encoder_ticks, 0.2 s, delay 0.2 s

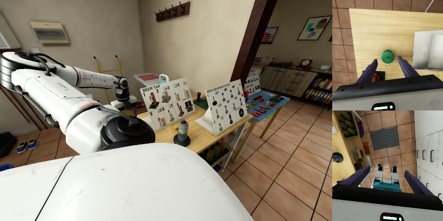R joints 137 3 -98 75 136 -97 72, 370 40 374, 0 0 -100, 0 -100 0, 128. L joints 66 144 -96 98 -72 68 -110, -6 666 87, 0 0 -100, 86 50 0, 76. Torso joints 393. Base. Head 77 32. Camera 91 87 523, 20 82 -53, 97 -23 0
3603,2079,929,2904,3600,945,2866,128,2801,3689,954,3165,1224,2821,792,76,393,0,0,2048,2919,2416

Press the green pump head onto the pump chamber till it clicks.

3603,2081,929,2906,3600,945,2866,128,2833,3650,863,3154,1190,2746,805,76,393,0,0,2048,2918,2416
